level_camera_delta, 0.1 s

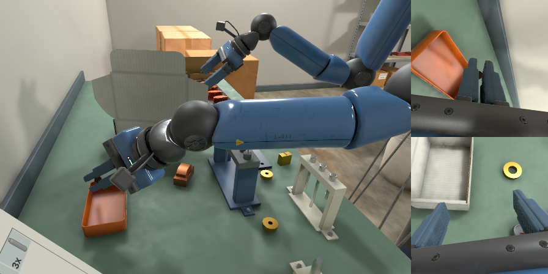R 13 241 839, -72 69 4, -11 -17 98, 94. L -187 304 374, -80 58 13, -50 -77 39, 10. Base. Camera 399, 2 49 87, 100 -3 0

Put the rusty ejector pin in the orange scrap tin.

R500501500 L500503500500500500490
